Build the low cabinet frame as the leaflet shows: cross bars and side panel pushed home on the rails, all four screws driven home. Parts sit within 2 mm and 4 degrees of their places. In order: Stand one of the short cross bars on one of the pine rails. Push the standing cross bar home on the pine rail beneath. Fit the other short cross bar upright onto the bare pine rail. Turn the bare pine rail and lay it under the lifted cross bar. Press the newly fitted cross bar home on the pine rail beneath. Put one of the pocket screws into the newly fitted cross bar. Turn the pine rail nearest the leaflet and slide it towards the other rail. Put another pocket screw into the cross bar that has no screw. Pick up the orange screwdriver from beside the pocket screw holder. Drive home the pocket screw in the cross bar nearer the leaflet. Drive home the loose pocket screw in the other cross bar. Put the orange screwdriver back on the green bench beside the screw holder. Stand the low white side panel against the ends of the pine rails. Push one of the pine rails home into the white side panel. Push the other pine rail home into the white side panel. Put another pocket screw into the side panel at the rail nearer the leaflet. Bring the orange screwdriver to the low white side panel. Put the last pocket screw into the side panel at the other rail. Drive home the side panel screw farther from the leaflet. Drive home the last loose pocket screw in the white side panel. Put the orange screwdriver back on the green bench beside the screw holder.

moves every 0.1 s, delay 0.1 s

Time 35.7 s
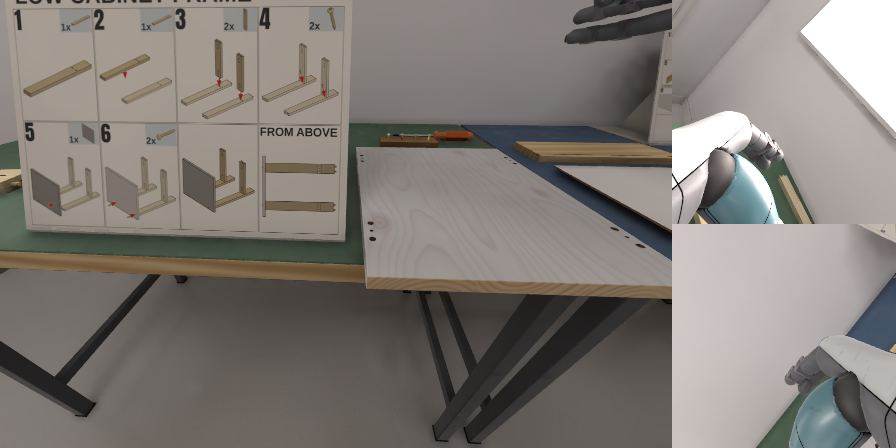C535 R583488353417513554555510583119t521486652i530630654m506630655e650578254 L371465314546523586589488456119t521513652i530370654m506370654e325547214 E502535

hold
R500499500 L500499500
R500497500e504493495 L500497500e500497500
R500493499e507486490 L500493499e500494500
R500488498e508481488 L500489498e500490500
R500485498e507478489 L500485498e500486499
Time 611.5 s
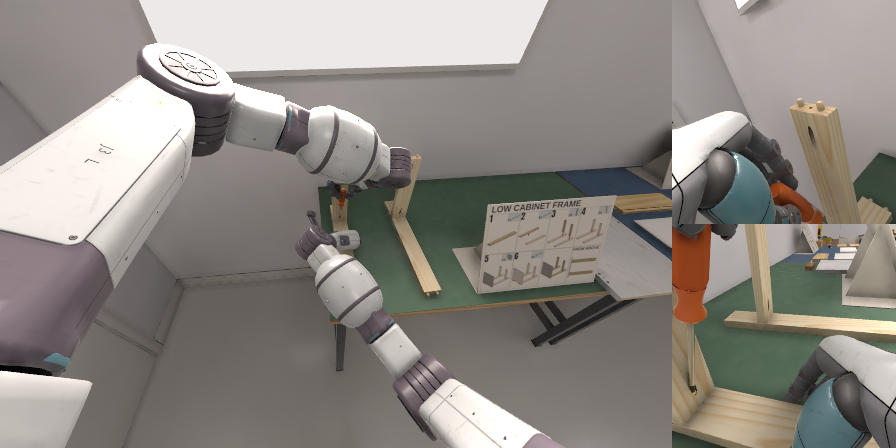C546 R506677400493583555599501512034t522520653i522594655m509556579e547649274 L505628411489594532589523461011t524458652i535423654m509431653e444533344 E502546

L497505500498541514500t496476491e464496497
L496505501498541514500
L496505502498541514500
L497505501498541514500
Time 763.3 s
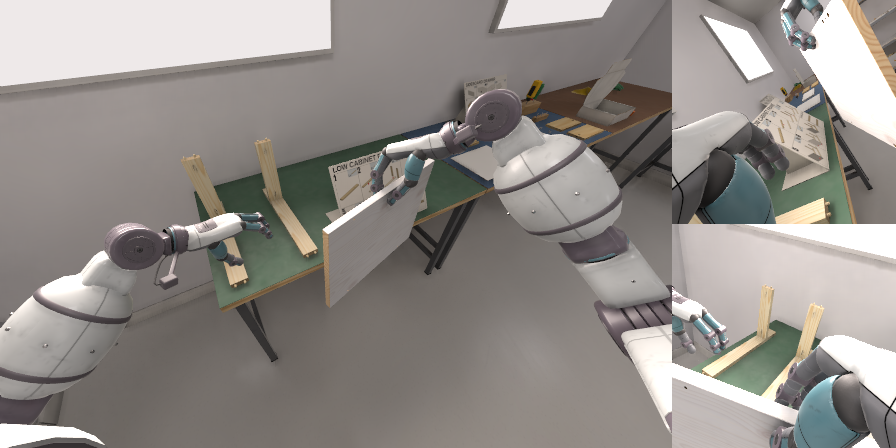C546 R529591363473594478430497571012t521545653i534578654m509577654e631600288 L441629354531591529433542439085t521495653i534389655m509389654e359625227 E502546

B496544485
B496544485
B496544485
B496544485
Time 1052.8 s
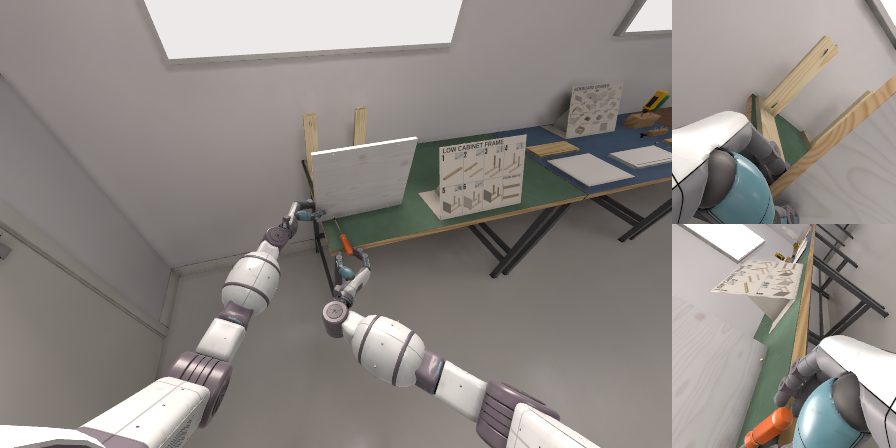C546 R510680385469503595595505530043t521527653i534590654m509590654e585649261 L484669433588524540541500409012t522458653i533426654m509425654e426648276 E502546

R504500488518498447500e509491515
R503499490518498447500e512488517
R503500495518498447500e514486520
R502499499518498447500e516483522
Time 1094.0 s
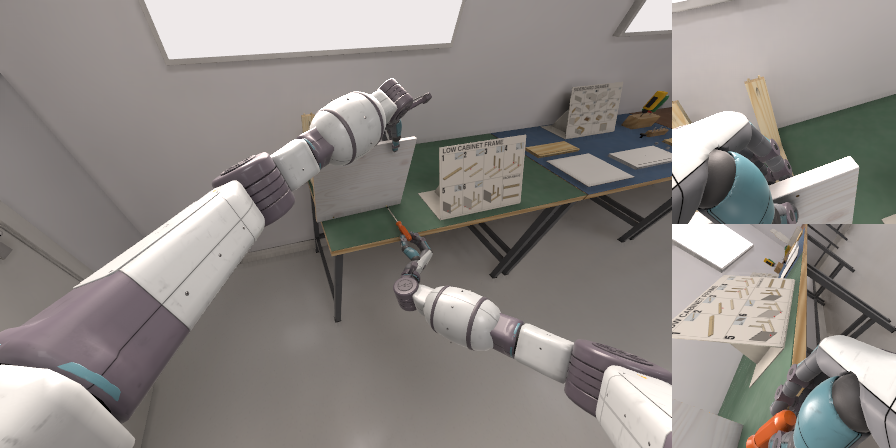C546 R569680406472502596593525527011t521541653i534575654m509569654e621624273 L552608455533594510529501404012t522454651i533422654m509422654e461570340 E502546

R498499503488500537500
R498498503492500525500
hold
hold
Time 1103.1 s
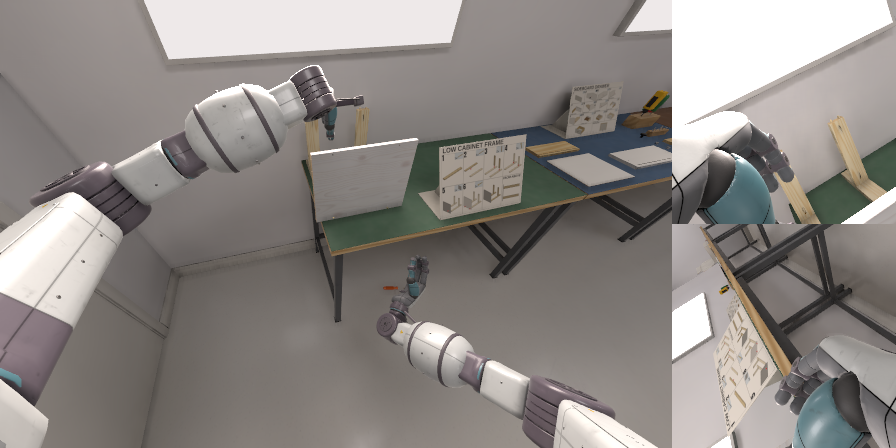C546 R572681378511425566561557555050t521523653i534593655m509593655e603642261 L492581435510591541511540409046t521475653i534409655m509409655e393569329 E502546

R492500496506498533500 L454499490503501504500e462497477
R492500495505498533500 L454499491503501504500e464496476
R492500494504498532500 L456501490502501504500e465497475
R493498495504498532500 L455499491502501504500e466496474
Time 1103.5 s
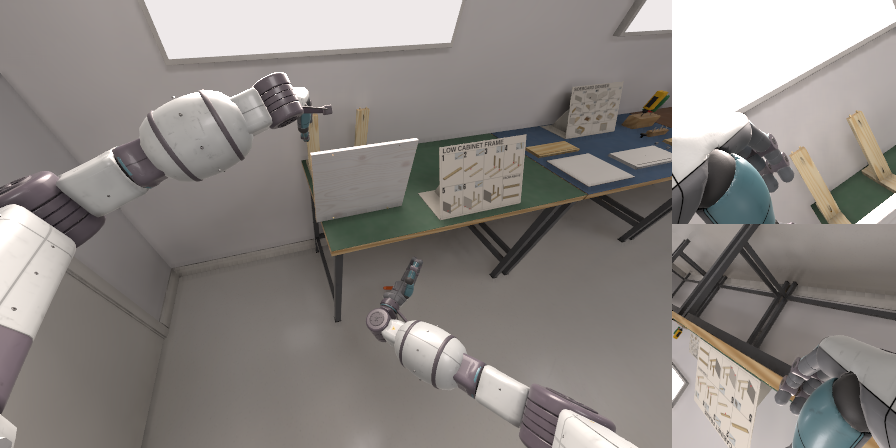C546 R570681376543433560528573562050t521523653i534593655m509593655e602644257 L474581431505589545507545411046t521475653i534409655m509409655e377568319 E502546

R493498495504498533500 L455499491502501504500e466495473
R493499494504497533500 L455501491502501503500e467495472
R494499494503497533500 L455501490502501503500e469494471
R495498494503497532500 L455500490502500503500e471493470
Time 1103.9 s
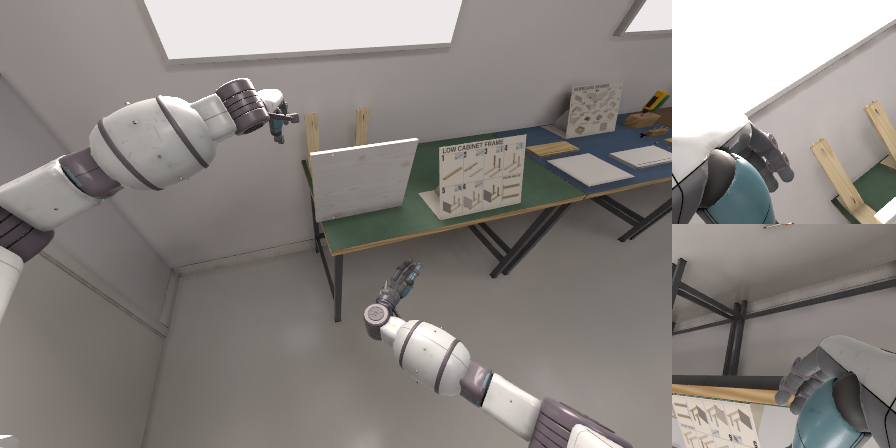C546 R568682373567456559491575566050t521523653i534593655m509593655e605644251 L455581428501588548503548412046t521475653i534409655m509409655e363566309 E502546

R495498494502496533500 L455499490501500503500e472492470
R496499493502496533500 L455501490501500504500e474492470
R497499493501496533500 L455501490501500504500e475492470
R496498493501496532500 L456499491501500503500e476491469
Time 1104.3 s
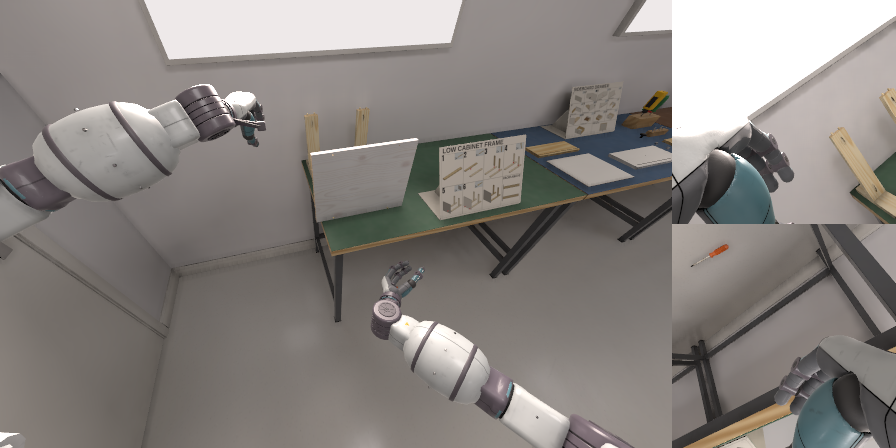C546 R567683371578488562456560567050t521523653i534593655m509593655e612642244 L437581424497586550500550414046t521475653i534409655m509409655e352563297 E502546

R497500492500495532500 L455501490501500503500e477491469
R498501492499496533500 L455501490501500503500
R499501493498497533500 L455499490501500503500
R498501492496498533500e525482485 L456498490500499503500
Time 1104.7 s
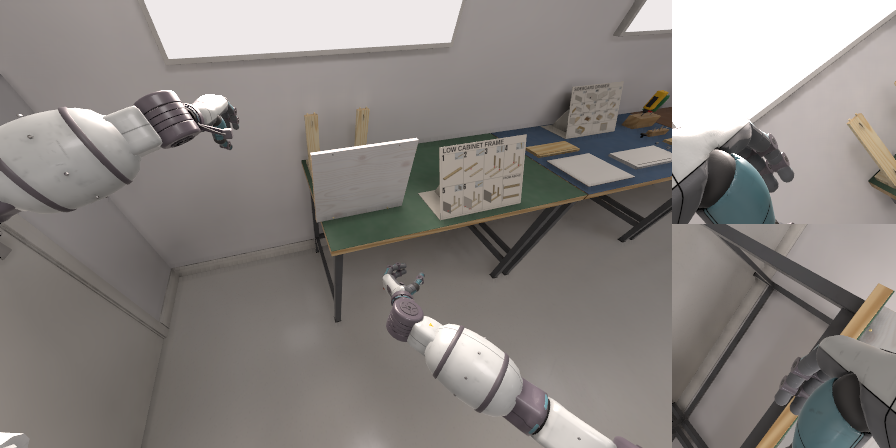C546 R565684368571523566430533564050t521523653i534593655m509593655e621637236 L418581420493585552498552415046t521475653i534409655m509409655e343560284 E502546

R498503492495499532500e524481488 L455500489500499504500
R498504493493502532500 L455500489500499504500
R499505494490505531500 L455500489500499504500
R498505495488510529500 L455500490500499503500
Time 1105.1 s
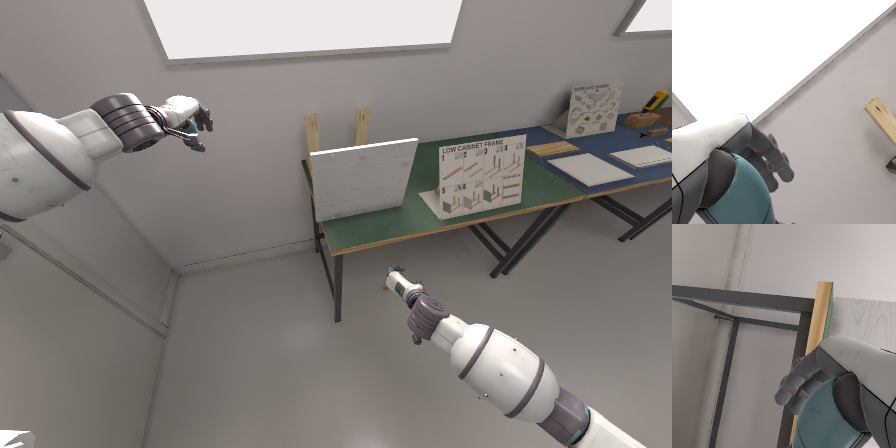C546 R563686365553556564422503562050t521523653i534593655m509593655e630631231 L400581416489584552496552415046t521475653i534409655m509409655e336556272 E502546

R498505496487514527500 L455499490501499503500
R496506496487518524500 L455500490500499504500
R497505498487521521500 L456499489500499504500
R497506499486524518500 L456499489500499504500
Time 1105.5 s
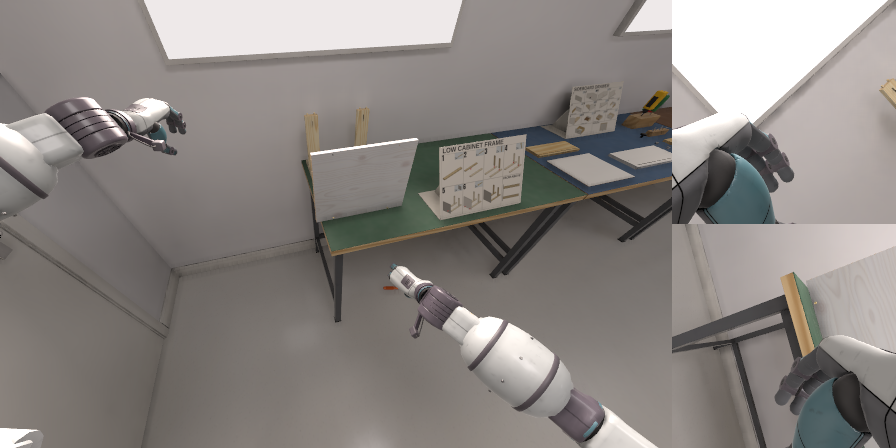C546 R561689362535583544436487576050t521523653i534593655m509593655e630631230 L382580411484583553495553415046t521475653i534409655m509409655e331552260 E502546

R497505500487527515500 L456500489500499504500
R496504501488529512500e464526507 L455500490499498505500
R496504501489529509500e461526509 L456501490499498505500
R498503502491525506500 L463500492499499504500
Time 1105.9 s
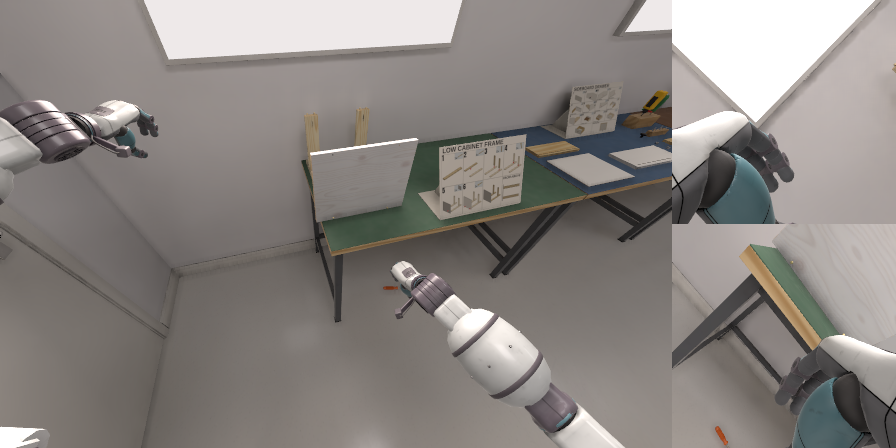C546 R559692360525595517470491595050t521523653i534593655m509593655e619640232 L364580407478582552493552415046t521475653i534409655m509409655e328548250 E502546

R498503501493519503500 L472500494499499503500
R499502500496511501500 L486500496
L495500498
hold
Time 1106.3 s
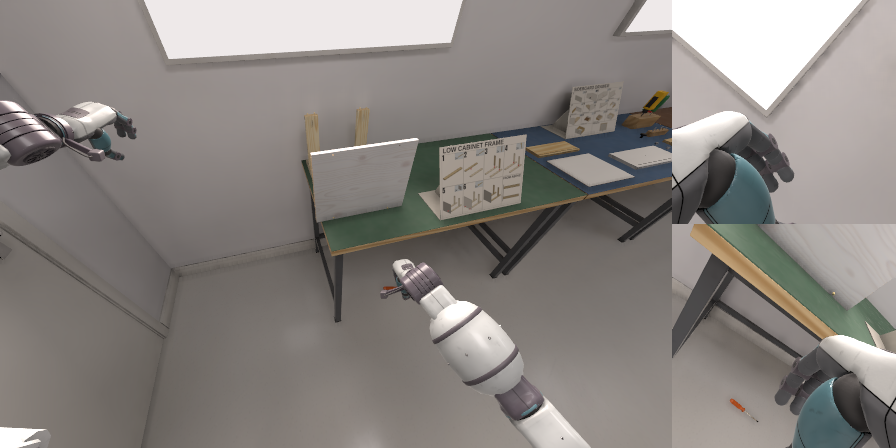C546 R558693360520598501498500600050t521523653i534593655m509593655e608646235 L352580404473582551492551414046t521475653i534409655m509409655e327545245 E502546

R501500501500500499500
hold
hold
L500501501
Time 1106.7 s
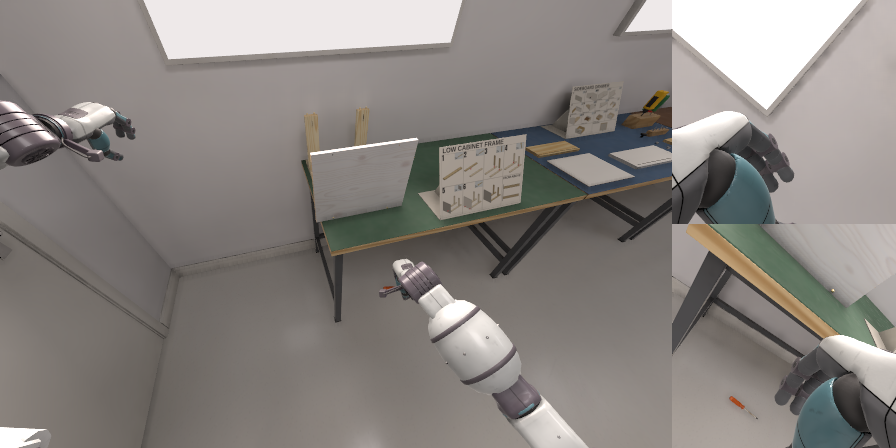C546 R558693360521598500499500600050t521523653i534593655m509593655e607647235 L352580404473582551492551414046t521475653i534409655m509409655e327545244 E502546

L500501501
hold
hold
hold
B501498500
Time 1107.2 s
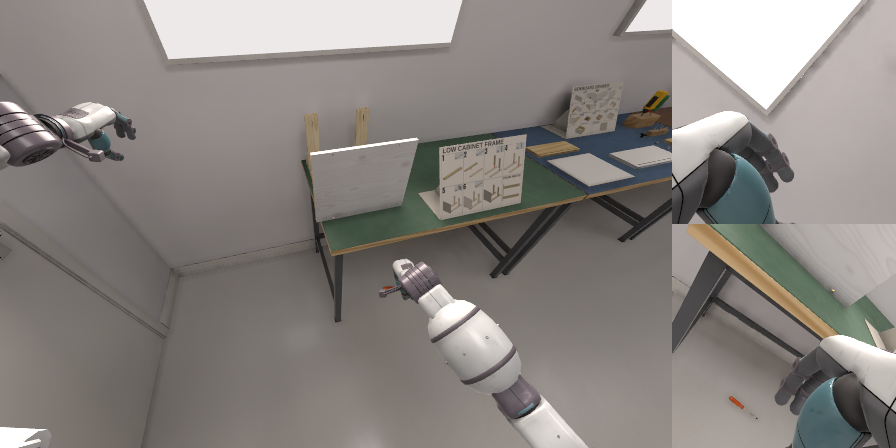C546 R558693360521598500498500600050t521523653i534593655m509593655e607647235 L352580404473582551492551414046t521475653i534409655m509409655e327545245 E502546

B502493500
B504487500
B506482500
R502501500 B508477501
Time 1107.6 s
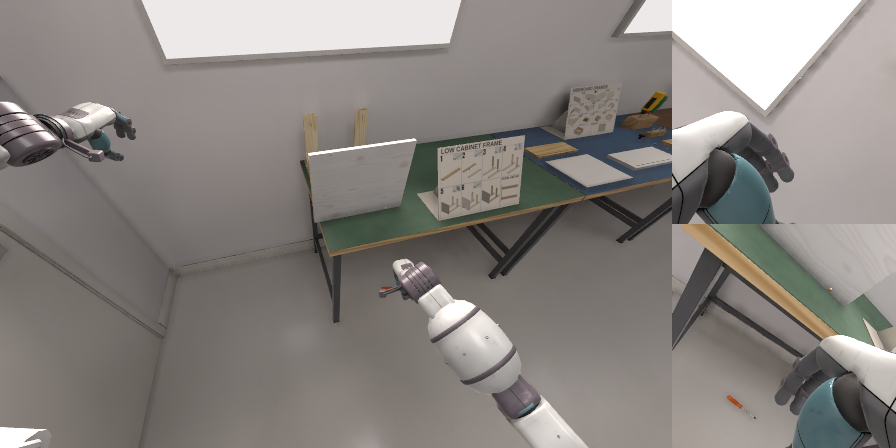C546 R559693360521598500498500600050t521523653i534593655m509593655e607647235 L352581404474582551492551414046t521475653i534409655m509409655e327545245 E502546

B510473501
B511469501
B512466500
B513463500
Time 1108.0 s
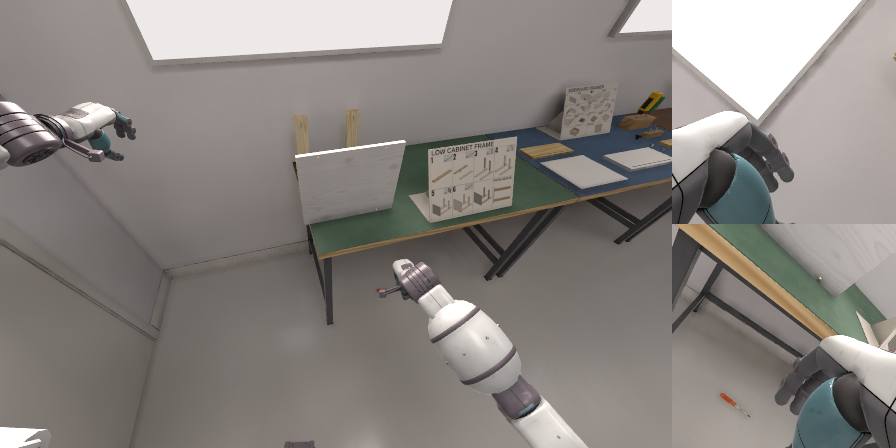C546 R558693360521598500498500600050t521523653i534593655m509593655e606647234 L352581404473582551492551414046t521475653i534409655m509409655e326545244 E502546

B513462500
B514461501
B514460501
B514460501
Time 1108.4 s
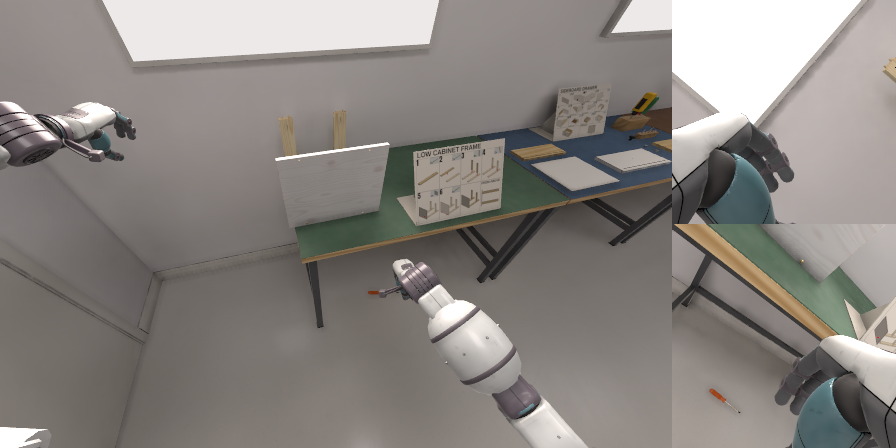C546 R558693360521598500498500600050t521523653i534593655m509593655e605647234 L352580404473582551492551414046t521475653i534409655m509409655e325545244 E502546

B513461501
B513463501
B512466500
B511469500
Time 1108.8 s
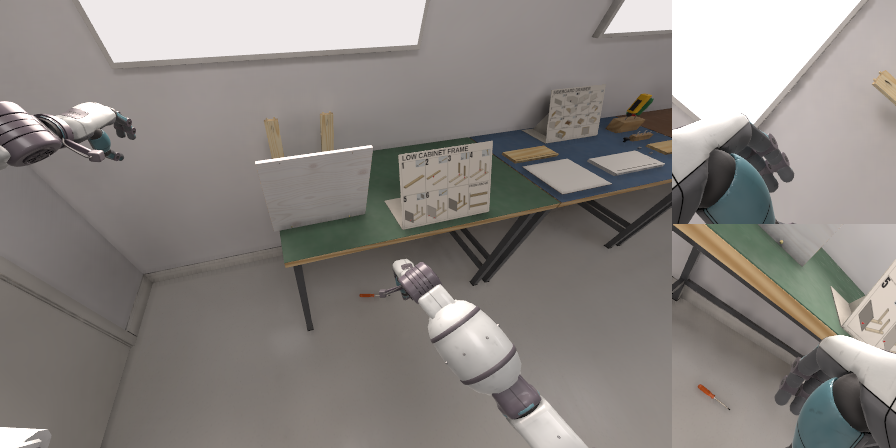C546 R558693360521598500498500600050t521523653i534593655m509593655e605647234 L352580404473582551492551414046t521475653i534409655m509409655e325545244 E502546

B509473500
B508477501
B506482500
B505487500
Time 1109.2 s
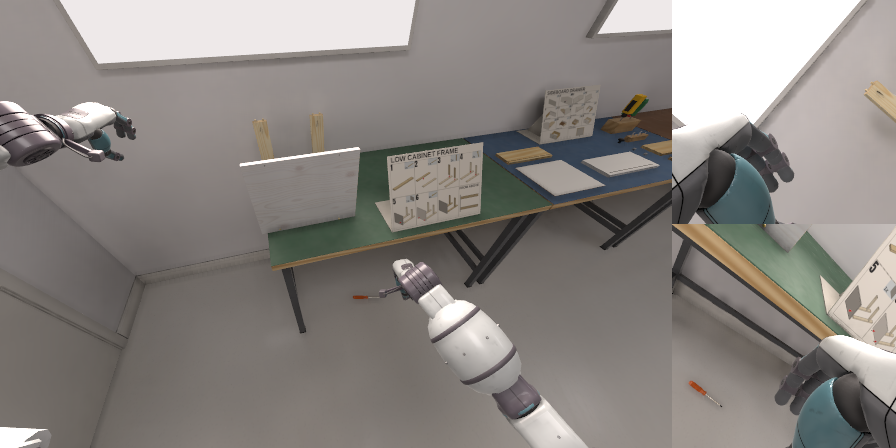C546 R558693360521598500498500600050t521523653i534593655m509593655e606647234 L352580404473582551492550414046t521475653i534409655m509409655e326545244 E502546

B503493500
hold
hold
hold
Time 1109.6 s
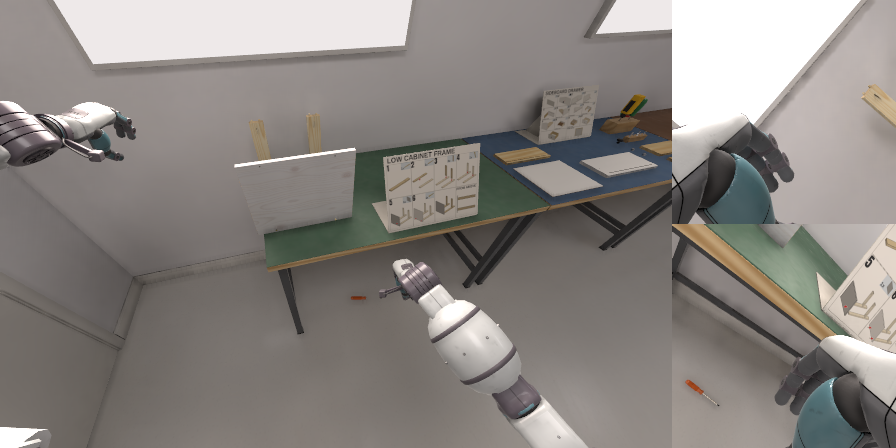C546 R558693360521598500498500600050t521523653i534593655m509593655e607647235 L352580404473582551492550414046t521475653i534409655m509409655e327545244 E502546

hold
hold
hold
hold
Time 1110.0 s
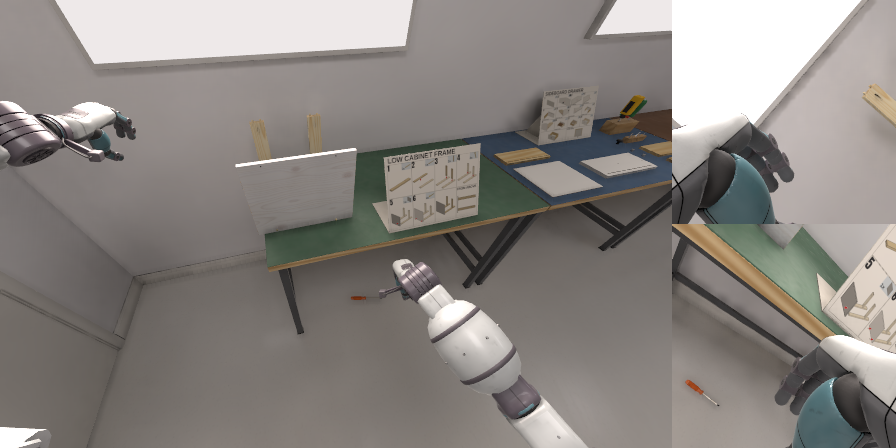C546 R558693360521598500498500600050t521523653i534593655m509593655e607647235 L352580404473582551492551414046t521475653i534409655m509409655e327545245 E502546

hold
hold
R500502499 L500503500
R500507498e497506497 L500507500e500504501
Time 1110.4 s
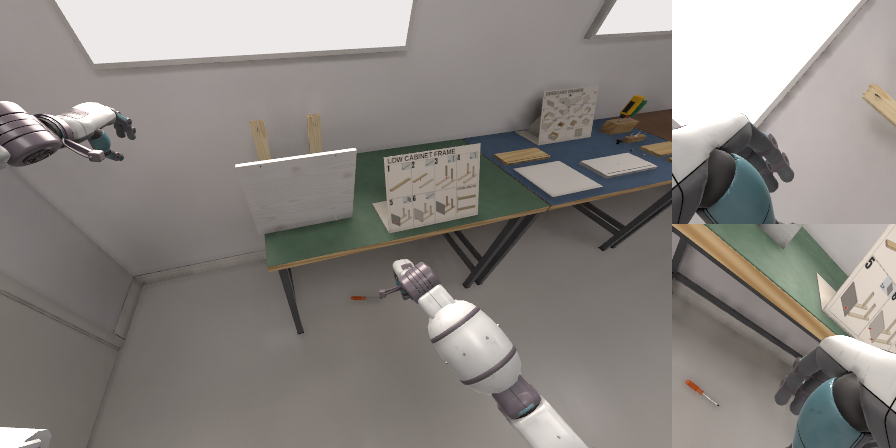C546 R558693360521598500498500600050t521523653i534593655m509593655e607647235 L352580404473582551492551414046t521475653i534409655m509409655e327545245 E502546

R500512497499500500500e494512496 L500513501499500500500e499508502
R499517496e494518496 L500518501e499511502
R499516499499500500500e495521497 L500517501e499512502
R500519499e495524497 L500520500499500500500e499514501
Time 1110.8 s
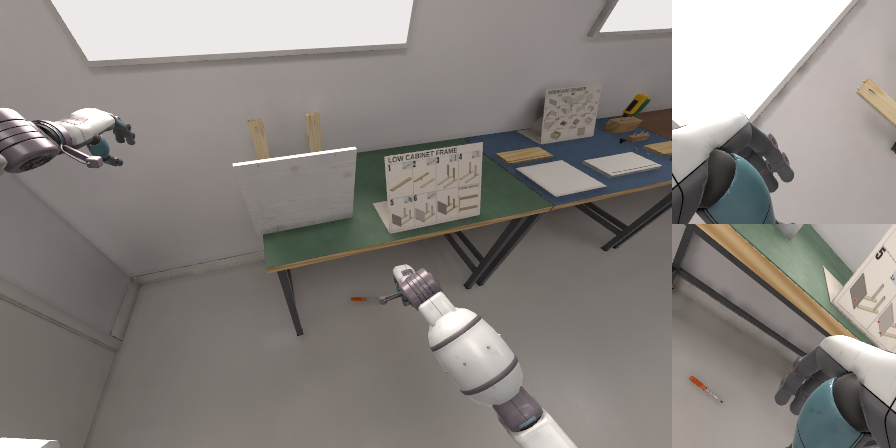C546 R558695354521598499498501600050t521523653i534593655m509593655e605647229 L351583400473583550492549413046t521475653i534409655m509409655e327544241 E502546

R500521500e494527497 L500521500e499516501
R500525499e494529497 L500523500e499517501
R500527500e494530497 L500527500e499518500
R500526501e494530497 L500525500e499517500
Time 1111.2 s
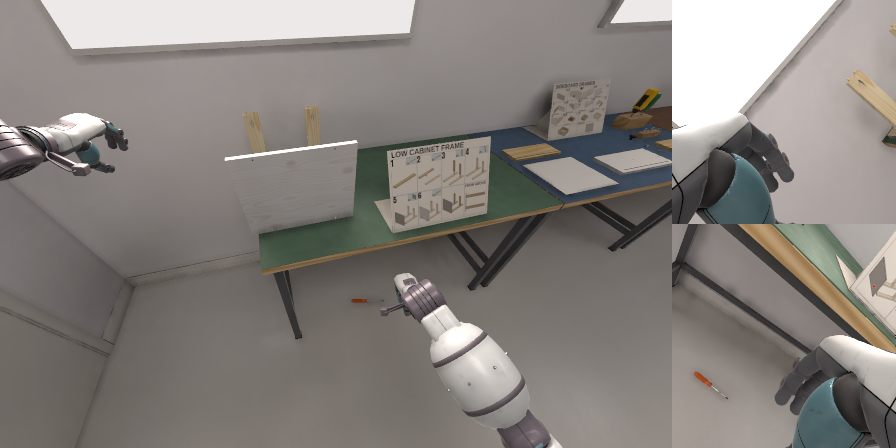C546 R558694346521598498499502600050t521523653i534593655m509593655e603647220 L351583392474583549492548413046t521475653i534409655m509409655e326540234 E502546

R500523501e495529498 L500523500e499517500
R500522501e496528499 L500522499e500517500
R500521501e497527499 L500520500e500517500
R500522500e496526499 L500521500501500500500e500516500
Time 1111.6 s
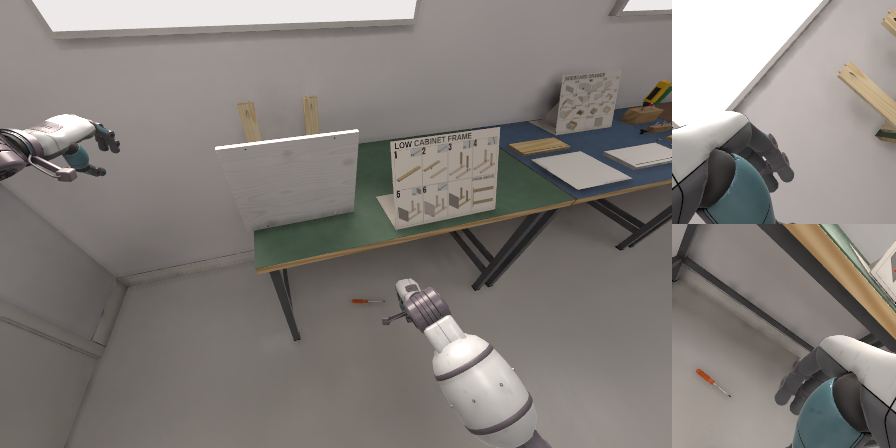C546 R558692340521598498498502600050t521523653i534593655m509593655e600647213 L351580386473583549492549413046t521475653i534409655m509409655e325535228 E502546

R500520501e497525499 L500521500e500516500
R500520501e497525499 L500520500e500516500
R500519501e497525499 L500518500e500516500
R500522500e496525498 L500521500e500516500
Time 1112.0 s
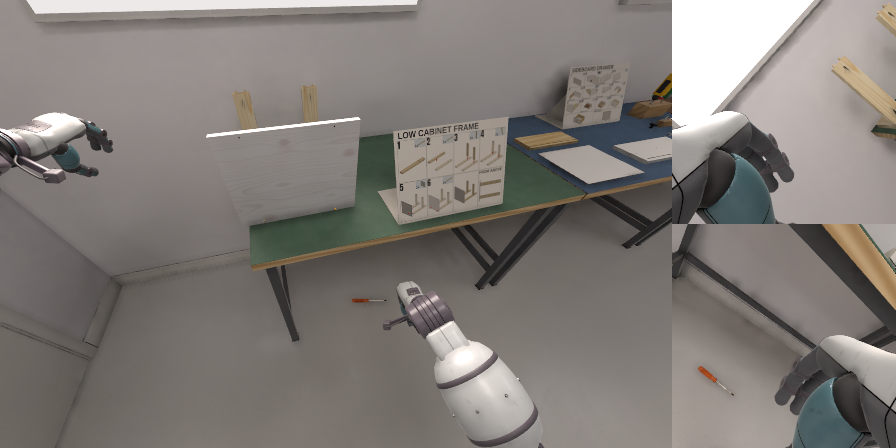C546 R557690336521598499498502600050t521523653i534593655m509593655e599647209 L351578382473583550492549413046t521475653i534409655m509409655e325532224 E502546

R500520501501500500500e496524499 L500519500e500516500
R500522501e496524498 L500522500e500516501
R500522501e497524499 L500522500e500516501
R500523500e496524499 L500523500e500517501
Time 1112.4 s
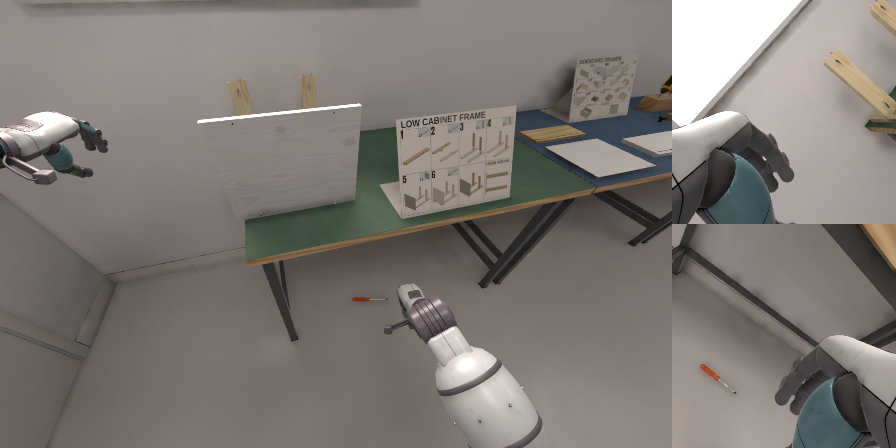C546 R557689334521598499499501600050t521523653i534593655m509593655e597646205 L351577379473583550492549413046t521475653i534409655m509409655e325528221 E502546

R500522500e497523499 L500522500e500517500
R500521501e497523499 L500521500e500516501
R500522501e496523499 L500522500e500516501
R500522500e496523499 L500522500e500516501
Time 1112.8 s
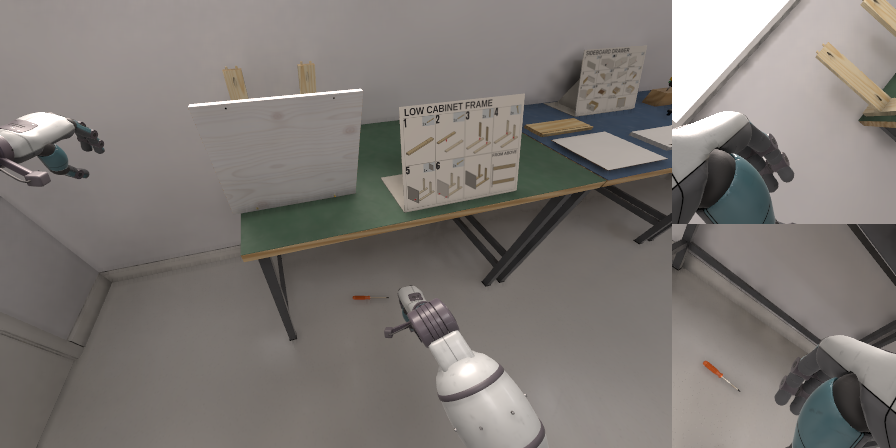C546 R557688332521598499498501600050t521523653i534593655m509593655e596646202 L350576377473583550492549413046t521475653i534409655m509409655e325525219 E502546

R500524500e496523498 L500523501e500517501
R500523500e496522498 L500522501501500500500e501516501
R500523500e496522498 L500523500e501516501
R500522501e497522499 L500523500e501516501
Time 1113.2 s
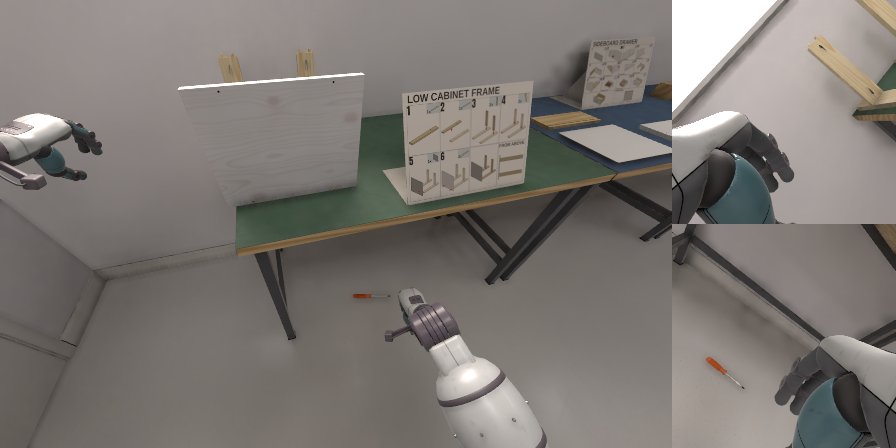C546 R557688329521598499499501600050t521523653i534593655m509593655e594646200 L350576375473582550492550414046t521475653i534409655m509409655e325523217 E502546

R500522501e497522499 L500522500e501516501
R500521500e497522499 L500521501e501515502
R500521500e497522498 L500521500e501515501
R500523500e497522498 L501523500e501516502
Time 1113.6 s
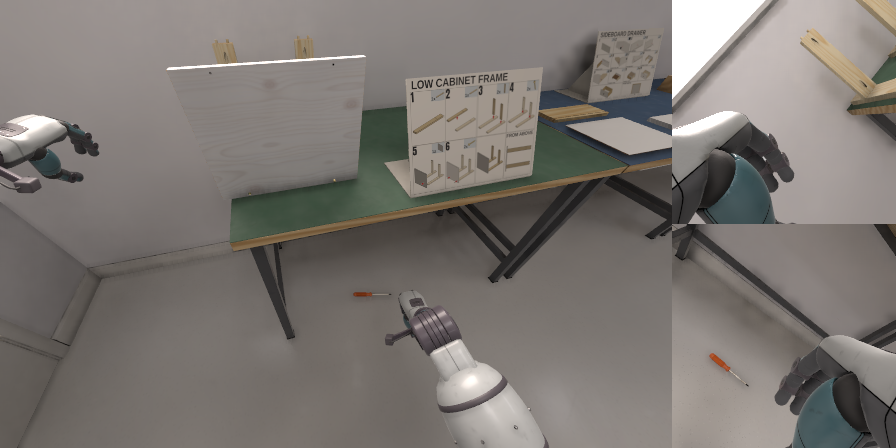C546 R557687327521598499498501600050t521523653i534593655m509593655e593646197 L350575373473582550492550414046t521475653i534409655m509409655e326520215 E502546

R500523501e496522498 L500523500e501516502
R500521501e497522499 L500522500e501515502
R500520500e497522499 L500521500e501514501
R500522500e496523498 L500522500e501515502
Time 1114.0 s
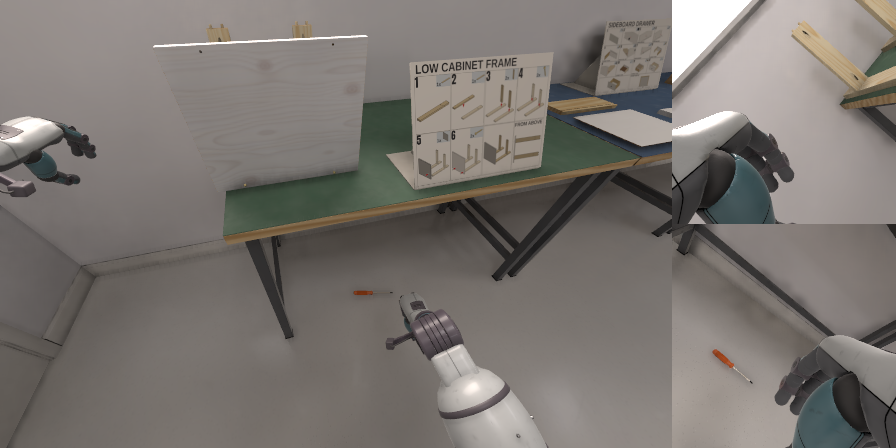C546 R557687325521598499498501600050t521523653i534593655m509593655e591646194 L350575370473582550492550414046t521475653i534409655m509409655e326517213 E502546

R499523500e496523498 L500522501e501515502
R500522500e497523499 L500522500e501515502
R500521500e497523499 L500520500e502514501
R500521500e496524499 L500521500e502515501
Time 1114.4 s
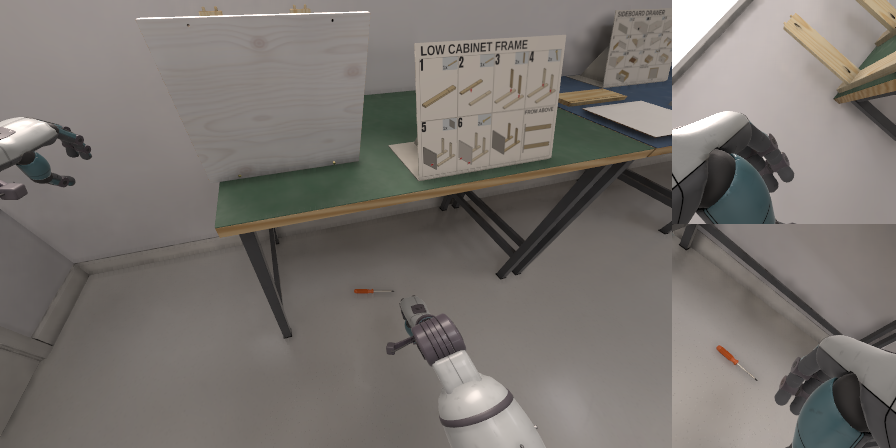C546 R557686322521598499498501600050t521523653i534593655m509593655e590645191 L350574367473582550492550414046t521475653i534409655m509409655e326513211 E502546

R500522501e495524498 L500522500e502516501
R500521501e495524498 L500522500e502516501
R500519501e495524499 L500519500e502514500
R500516500e496524499 L500516500e503513500
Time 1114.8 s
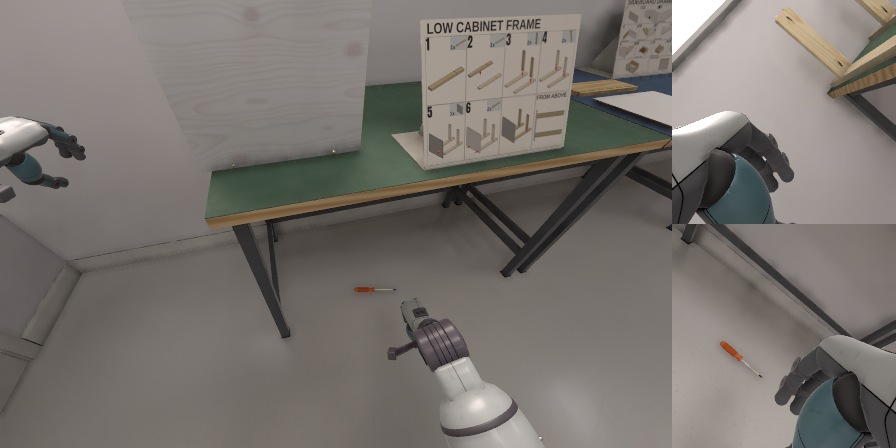C546 R557685319521598499499501600050t521523653i534593655m509593655e588645187 L350572364473582550492550414046t521475653i534409655m509409655e327509208 E502546

R500513500501500500500e496523500 L500513500e503511499
R500509501e496517499 L500509500e502508499
R500506501e495510499 L500505499e501504499
Re495504499 Le500501499
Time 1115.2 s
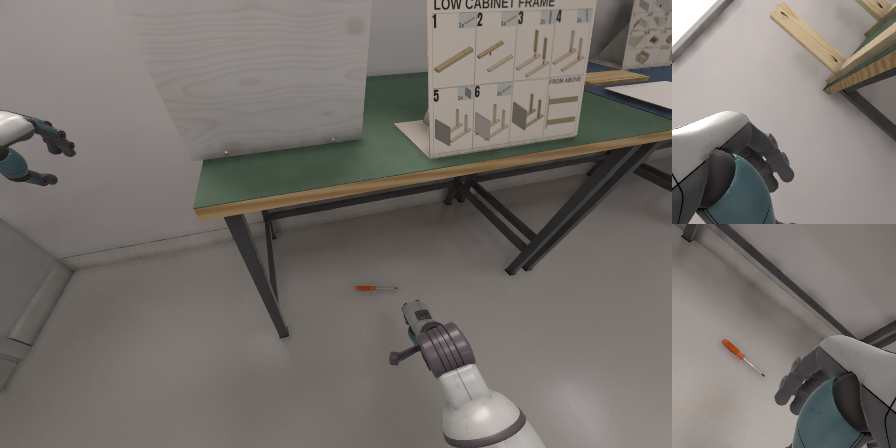C546 R557681317520598500498500600050t521523653i534593655m509593655e586645184 L350568361473582550492550414046t521475653i534409655m509409655e328505205 E502546

hold
hold
hold
R500505499e494505498 L500506501e500505501
R500513499e488514497 L500514501e501511502
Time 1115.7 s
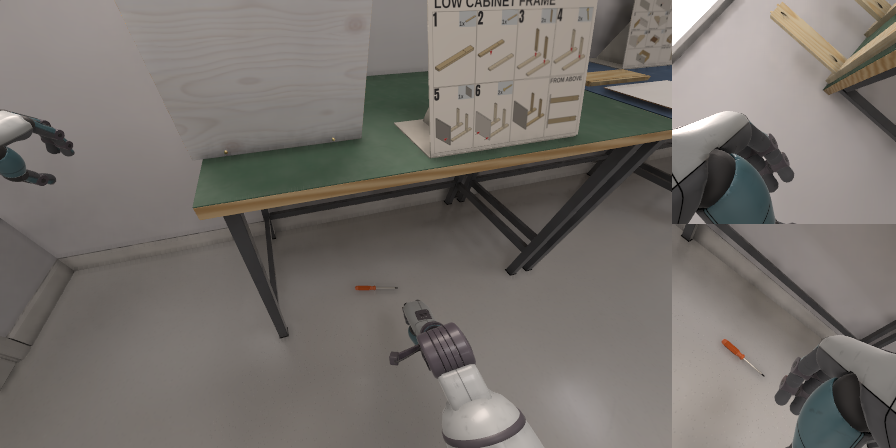C546 R557681317521598500499500600050t521523653i534593655m509593655e585646184 L350568361473582550492550414046t521475653i534409655m509409655e328505205 E502546

R500523499499500500500e485523496 L500524501e501517503
R500528500e485526496 L500529501e501521502
R500528500e486526496 L500528501e501523502
R499526500e489525497 L500525500e501522501
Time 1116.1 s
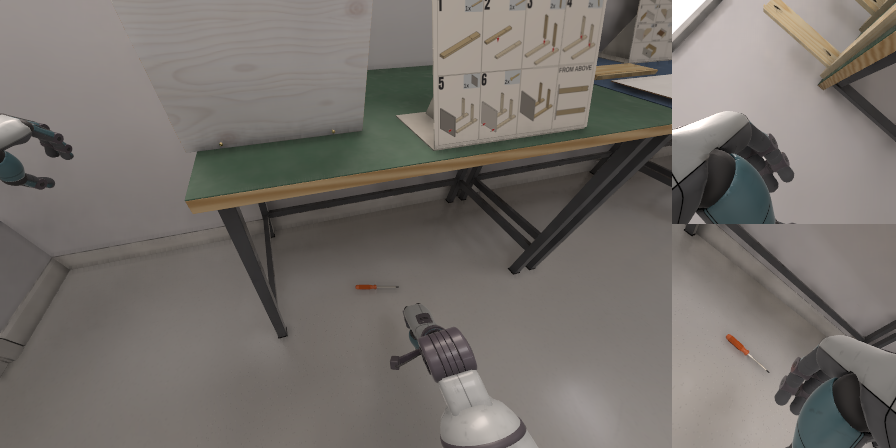C546 R557681314520598499499501600050t521523653i534593655m509593655e580646180 L350569359473582550492550414046t521475653i534409655m509409655e328504203 E502546

R500522500e492524498 L500522500e502519501
R500521500e492523498 L500521500e502518501
R500520500e492523498 L500520500e502518500
R500521500e491523498 L500520500e502518500
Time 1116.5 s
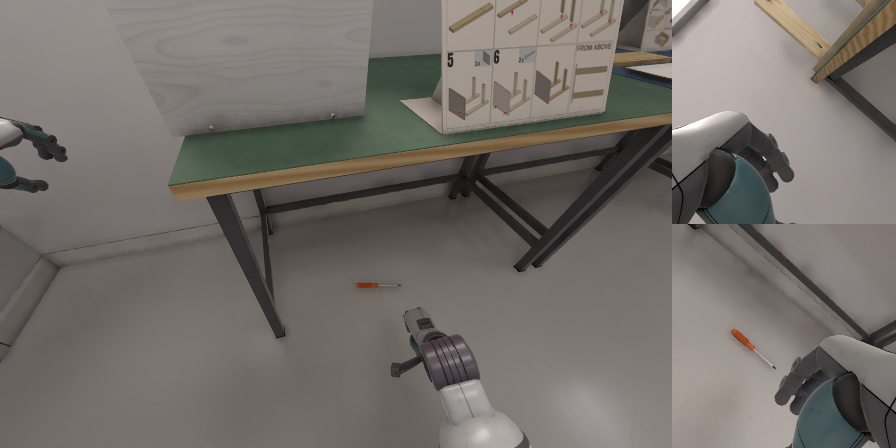C546 R556680310520598500499501600050t521523653i534593655m509593655e576645175 L350568355473582550492550414046t521475653i534409655m509409655e329501200 E502546

R500519501e490522498 L500518499e502517499
R500514501e489520499 L500513499e503515498
R500506500501500500500e490513499 L500506499e502509498
Le501503499
